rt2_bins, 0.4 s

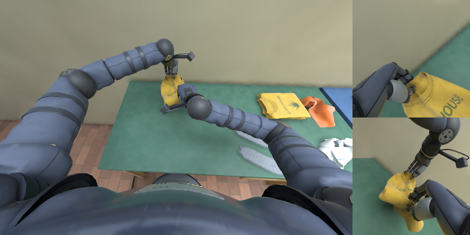R 493 -1 973, 33 8 -94, 91 21 34, 0, tips 16 43 122, 21 60 126, 5 56 124, -13 53 122, -28 55 109. L 657 45 968, -5 0 -100, -99 11 5, 0, tips 17 -46 121, 21 -59 125, 4 -54 123, -12 -53 121, -27 -55 109. Base. Head 3 58. Camera 119 3 1408, 53 3 -85, 5 -100 0

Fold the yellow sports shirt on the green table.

0 121 109 133 128 128 162 255 128 128 128 128 128 128 128 128 128 128 128 128 128 128 128 111 128 132 128 127 161 255 128 128 128 128 128 128 128 128 128 128 128 128 128 128 128 128 128 128 128 128
